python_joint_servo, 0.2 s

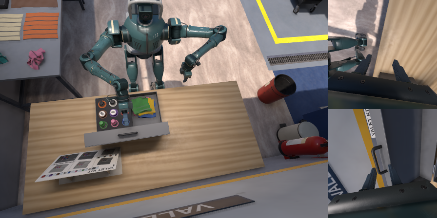R joints 107 30 -85 72 63 -67 -45, 705 -185 375, 82 1 -58, -58 -1 -82, 34. L joints 131 61 -120 124 109 -85 -32, 365 249 195, 2 -1 -100, 100 1 2, 60. Torso joints 364. Base. Camera 942 -106 1287, -30 14 -94, 16 98 10
right.servo_j([1.868, 0.530, -1.479, 1.249, 1.095, -1.167, -0.792])
right.gripper.move(0.034)
left.servo_j([2.285, 1.062, -2.093, 2.158, 1.899, -1.476, -0.565])
left.gripper.move(0.060)
torso.move(0.364)
base.move(0.000, 0.000, 0.000)

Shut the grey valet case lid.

right.servo_j([1.858, 0.508, -1.474, 1.187, 1.073, -1.116, -0.818])
